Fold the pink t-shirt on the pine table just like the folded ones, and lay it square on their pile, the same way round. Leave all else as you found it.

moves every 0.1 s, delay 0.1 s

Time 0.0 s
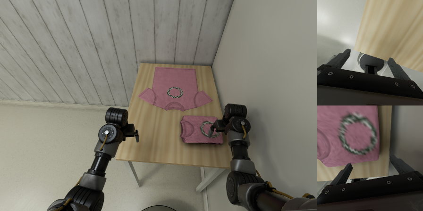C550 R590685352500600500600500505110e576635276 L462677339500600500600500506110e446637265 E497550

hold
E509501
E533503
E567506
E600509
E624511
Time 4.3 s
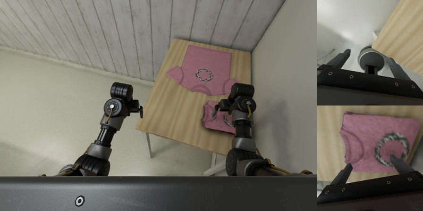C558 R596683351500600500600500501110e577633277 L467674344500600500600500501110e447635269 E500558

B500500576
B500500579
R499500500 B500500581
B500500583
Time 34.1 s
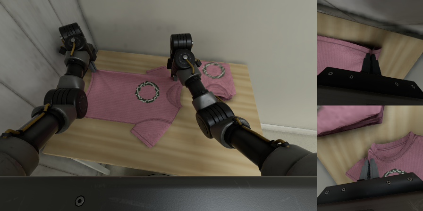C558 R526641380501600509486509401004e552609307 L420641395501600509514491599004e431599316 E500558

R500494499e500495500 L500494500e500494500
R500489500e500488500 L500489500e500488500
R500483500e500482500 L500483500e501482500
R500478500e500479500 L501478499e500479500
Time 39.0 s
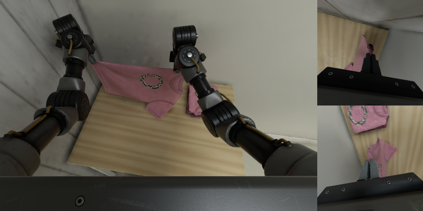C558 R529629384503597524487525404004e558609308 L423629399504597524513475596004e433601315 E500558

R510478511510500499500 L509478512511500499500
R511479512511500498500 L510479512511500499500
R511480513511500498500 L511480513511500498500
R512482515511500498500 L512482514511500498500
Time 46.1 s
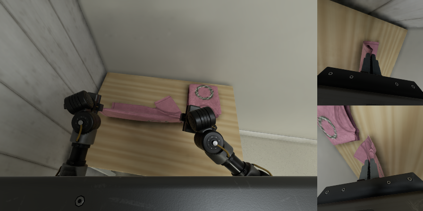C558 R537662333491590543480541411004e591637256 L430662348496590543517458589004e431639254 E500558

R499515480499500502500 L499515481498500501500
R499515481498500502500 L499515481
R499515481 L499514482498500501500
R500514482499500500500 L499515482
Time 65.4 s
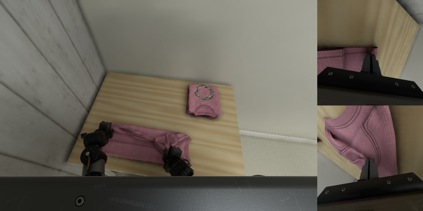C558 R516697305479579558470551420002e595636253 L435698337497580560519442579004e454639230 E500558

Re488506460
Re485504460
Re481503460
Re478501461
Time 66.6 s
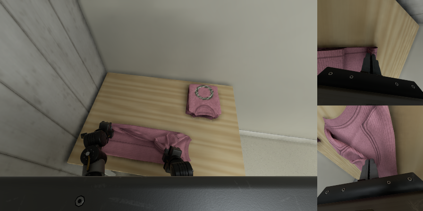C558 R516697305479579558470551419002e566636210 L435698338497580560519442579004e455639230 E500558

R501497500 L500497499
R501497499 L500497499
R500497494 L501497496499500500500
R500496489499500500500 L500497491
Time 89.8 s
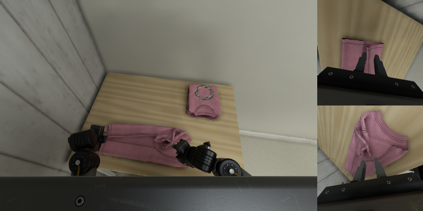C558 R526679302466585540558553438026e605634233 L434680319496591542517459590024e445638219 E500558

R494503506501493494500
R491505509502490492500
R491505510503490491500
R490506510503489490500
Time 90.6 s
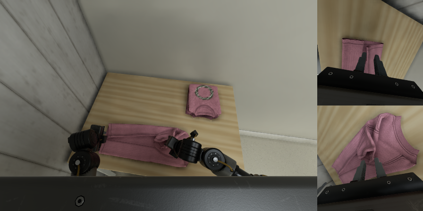C558 R519683310476589538583540460026e600635249 L434680319496591542517459590024e445638220 E500558

R490506511503489489500
R490506510502489490500
R491506509502489491500
R491505509503490492500
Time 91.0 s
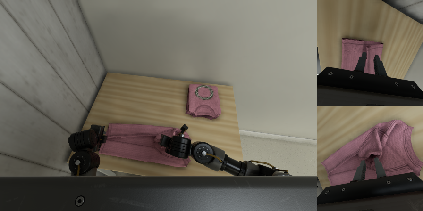C558 R515686314483591539593528476026e596634261 L434680319496591542517459590024e445638219 E500558

R493504508503492493500
R497502505501495496500
hold
hold
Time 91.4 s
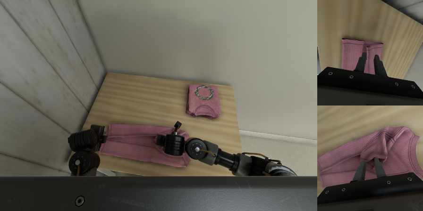C558 R513687317486591540597521486026e593633268 L434680319496591542517459590024e445638219 E500558

hold
R499500500
R499500500500501500519
R500500499498504499500
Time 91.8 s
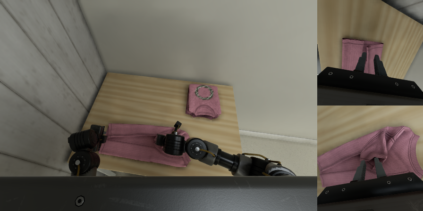C558 R512687317486591540597521486026e592633268 L434680319496591542517459590024e445638220 E500558

R501500498495508499500
R501501497493511498500
R502501496492512498500
R502501497492513498500
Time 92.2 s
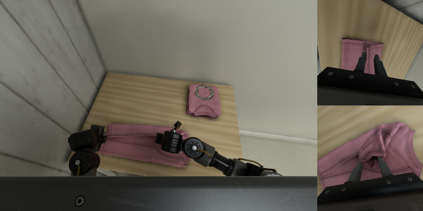C558 R513687316492594534595518473045e587636263 L434680319496591542517459590024e445638220 E500558

R502501497492514498500
R502501497492514497500
R503501496491515497500
R503501496491515498500
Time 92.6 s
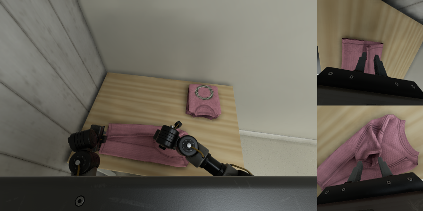C558 R514688314501597523588510453045e577638257 L434680319496591542517459590024e445638219 E500558

R502501496490515498500
R502500496490516498500
R502500497490516497500
R502501496491515497500
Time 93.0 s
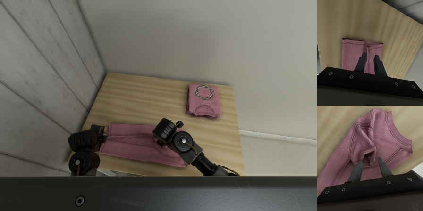C558 R515688313507599508575500434045e567639254 L434680319496591542517459590024e445638220 E500558

R502501496491515498500
R502501496491514498500
R502500496491514498500
R502500497492513498500
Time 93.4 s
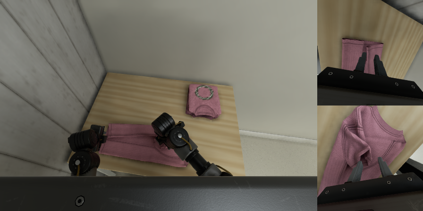C558 R515689311510599493560488421045e560638255 L434680319496591542517459590024e445638220 E500558

R502501497492512498500
R502501498493511498500
R501501498494510498500
R500503500496506499500
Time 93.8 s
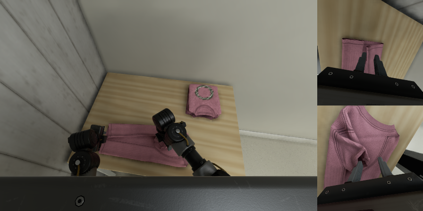C558 R516689310511598481546479414045e555637257 L434680319496591542517459590024e445638219 E500558

R499506502
R499509503
R499510504
R500511503
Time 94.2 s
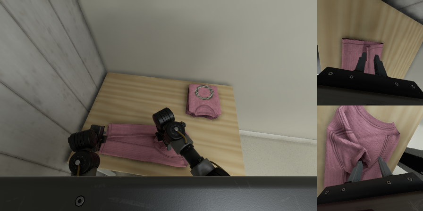C558 R516692311510597477541475412045e553637258 L434680319496591542517459590024e445638219 E500558

R500510503
R500510501
R499508501
R500505500
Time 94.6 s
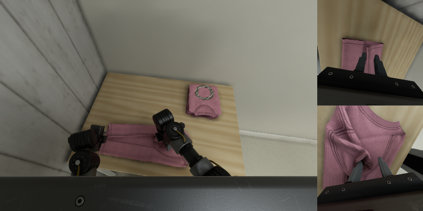C558 R516696312510597477541475412045e553636260 L434680319496591542517459590024e445638219 E500558

R500502500
hold
R500500500
hold
R501500499
R502500496
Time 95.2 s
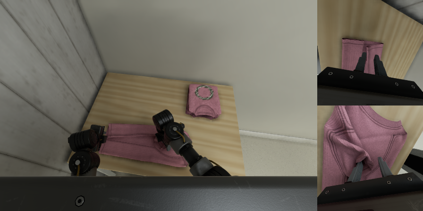C558 R516697312510597477541475412045e553636260 L434680319496591542517459590024e445638220 E500558

R502500493
R503500492
R503500491
R503500490
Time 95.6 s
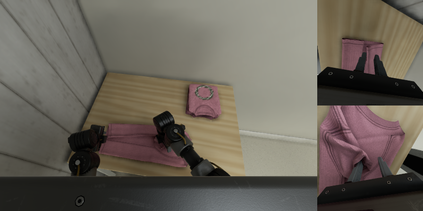C558 R516697310510597478541475412045e554637258 L434680319496591542517459590024e445638220 E500558

R503500490
R504500491
R504500491
R504500491
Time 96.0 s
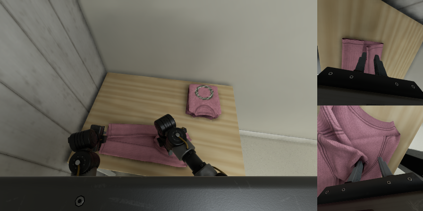C558 R518697306510597478542475412045e556638254 L434680319496591542517459590024e445638220 E500558

R503500491
R502500492
R502501494
hold
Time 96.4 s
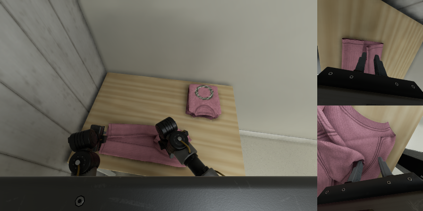C558 R519697302510597477542475412045e558639251 L434680319496591542517459590024e445638220 E500558

hold
hold
hold
R501499497
R502499494
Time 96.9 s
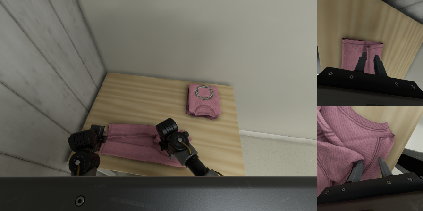C558 R520697301510597477541475412045e558639250 L434680319496591542517459590024e445638219 E500558

R503500491
R503501490
R503501490
R503500490
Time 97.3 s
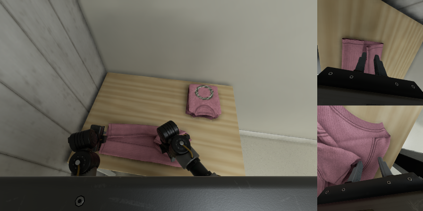C558 R521697298510597477541475412045e560639247 L434680319496591542517459590024e445638220 E500558

R503500490
R503500490
R503500491
R503500493
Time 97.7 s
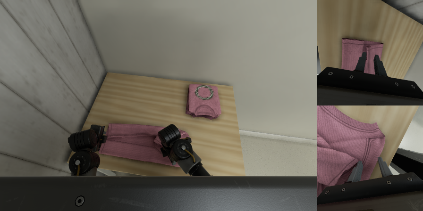C558 R522697294510597477541475412045e562640244 L434680319496591542517459590024e445638220 E500558

R502500495
hold
hold
hold
R499497500504501502479
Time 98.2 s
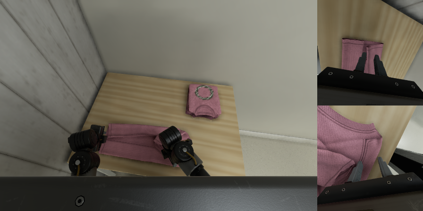C558 R523697292510597477541475412045e563640242 L434680319496591542517459590024e445638220 E500558

R500494501509501505500
R500492501512501506500
R501492501512501507500
R500493501513501508500
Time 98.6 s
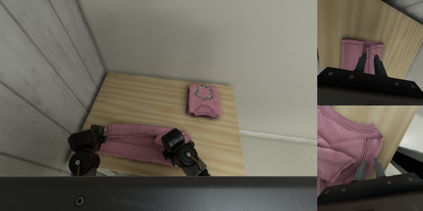C558 R522695292505599487541487410024e568640238 L434680319496591542517459590024e445638219 E500558

R500494502514502508500
R500496503515502508500
R499497504515502508500
R499498505515502508500
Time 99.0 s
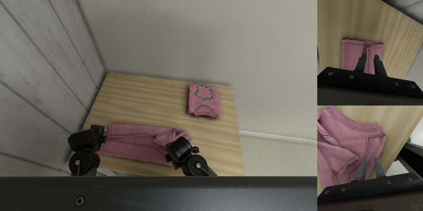C558 R522692293494600507540509409024e578640231 L434680319496591542517459590024e445638220 E500558

R498499505516503507500
R497501505516504506500e553489549
R498504505515505505500
R499505506514505505500
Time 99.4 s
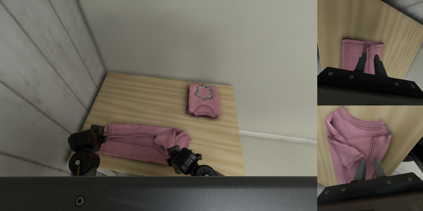C558 R521692296485594530534533412024e597637242 L434680319496591542517459590024e445638220 E500558

R500505506513504505500
R498505504512503504500
R498505504511503503500
R499504505507502502500e494501503
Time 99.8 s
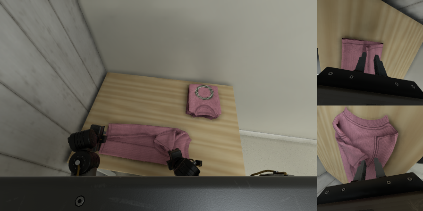C558 R521694298481586548526551418024e602633257 L434680319496591542517459590024e445638219 E500558

R499504505
R498504507
R497504506
R498502506
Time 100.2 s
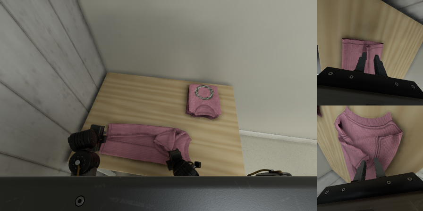C558 R520696300480582553523557421024e600634258 L434680319496591542517459590024e445638219 E500558

R498501506
R498500507
R497500508
R497500507
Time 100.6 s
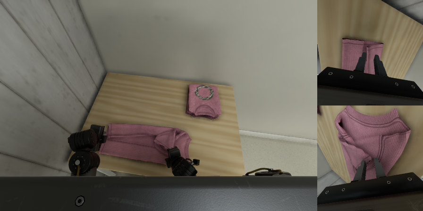C558 R519696303480582553523557421024e599634259 L434680319496591542517459590024e445638220 E500558

R498500506
R499500504
hold
hold
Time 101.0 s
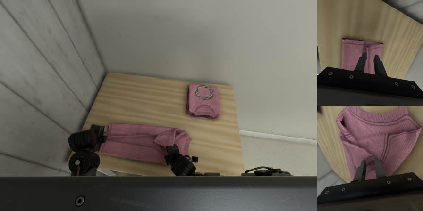C558 R518696305480582553523557421024e599634260 L434680319496591542517459590024e445638220 E500558

hold
R500500500500500500476
hold
hold
hold
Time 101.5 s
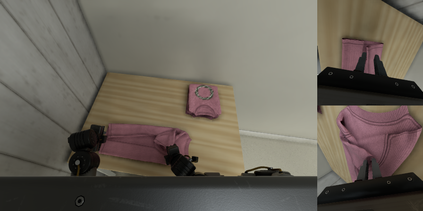C558 R518696305480582553523557421005e599634260 L434680319496591542517459590024e445638219 E500558

hold
R500501501
hold
R500501501
hold
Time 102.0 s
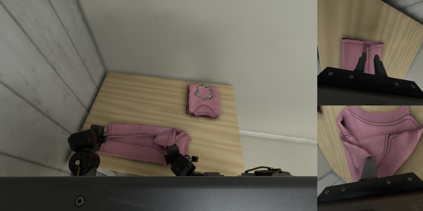C558 R518697306480582553523557421000e599634260 L434680319496591542517459590024e445638220 E500558

R500501501
hold
hold
hold
R501499493500500500532
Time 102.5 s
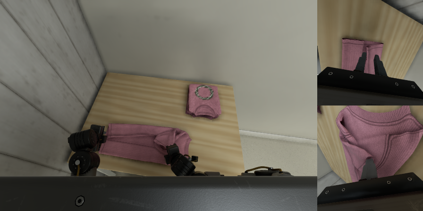C558 R518697306480582553523557421000e599634260 L434680319496591542517459590024e445638219 E500558

R501498486e500500499
R502497486499499499500
R502496491499497498500
R502495496497493496500
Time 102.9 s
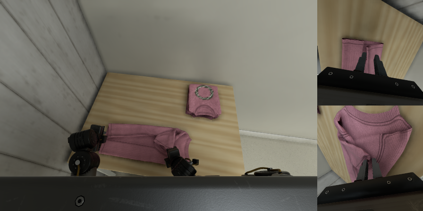C558 R519696302480583553524556421020e599634259 L434680319496591542517459590024e445638220 E500558

R502494499495488494500
R502492502494486493500
R502490502494485493500
R501489502493485492500
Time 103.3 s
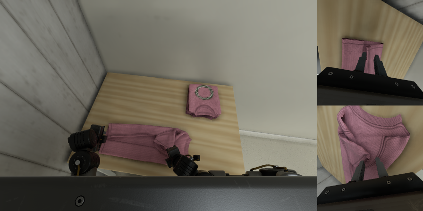C558 R519694301480586546537550422032e603632261 L434680319496591542517459590024e445638220 E500558

R501490503493485492500
R502492503494484492500
R503495503493484492500
R503497504493485492500
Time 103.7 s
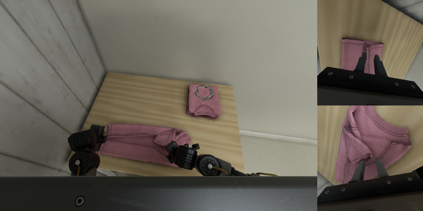C558 R520690302482593533560537429032e599635249 L434680319496591542517459590024e445638219 E500558

R504500505493485492500
R503500507493485492500
R503501508492485492500
R502500509492486492500
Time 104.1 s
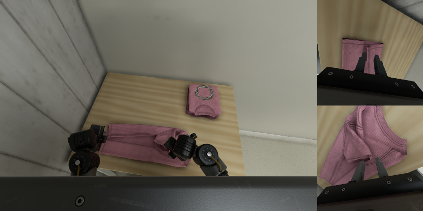C558 R522689304486597519578523442032e576640235 L434680319496591542517459590024e445638220 E500558

R502499509493487493500
R501499510494487494500e470497517
R502499510494488494500e475497519
R502499509495489494500
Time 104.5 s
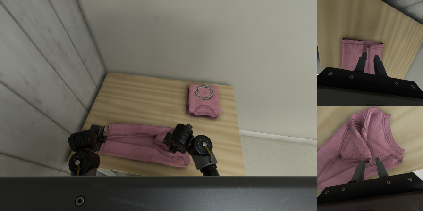C558 R523690308493600507590509457032e559640238 L434680319496591542517459590024e445638220 E500558

R502499508495490494500
R501500505
R500500502499498499500
hold
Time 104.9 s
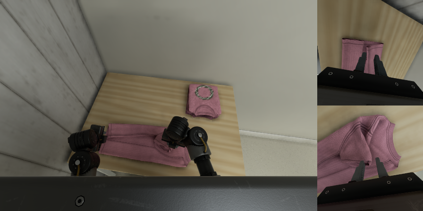C558 R523689311500600500595500468032e554639245 L434680319496591542517459590024e445638219 E500558

R500499500
hold
R500502500
R500506500
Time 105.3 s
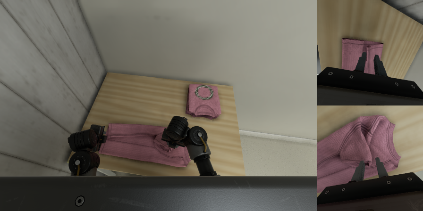C558 R523689311500600500595500469032e554639245 L434680319496591542517459590024e445638220 E500558

R500510501
R500512501
R500513501
R499513500
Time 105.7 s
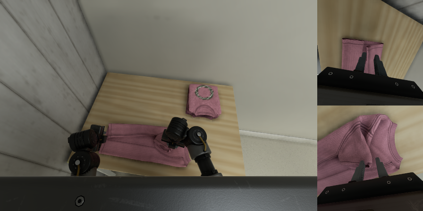C558 R523693311500600500595500469032e557639247 L434680319496591542517459590024e445638220 E500558

R500513500
R500511500
R500508500
R500504500
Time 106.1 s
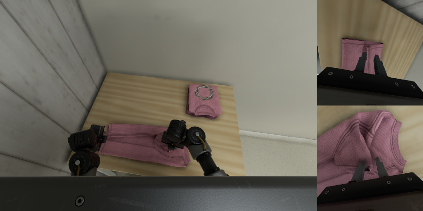C558 R523698311500600500595500469032e562639249 L434680319496591542517459590024e445638220 E500558

hold
R500500500
hold
R500500500500500500497
hold
